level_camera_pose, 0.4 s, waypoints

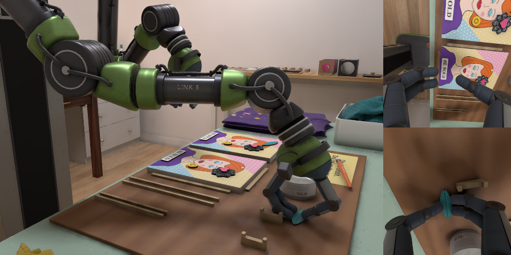R 191 312 546, 0 100 0, -83 0 56, 10, tips 0 -15 129, 12 13 131, -12 13 131. L -17 176 871, 0 100 0, 87 0 -49, 29, tips 0 23 129, 12 -22 130, -12 -22 130. Base. Camera 1101, 0 25 97, 100 0 0
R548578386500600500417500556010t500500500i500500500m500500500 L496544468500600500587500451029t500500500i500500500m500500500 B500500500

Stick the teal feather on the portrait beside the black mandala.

R548571386500600500417500556000t500506497i500494497m500495498 L496544468500600500587500451028
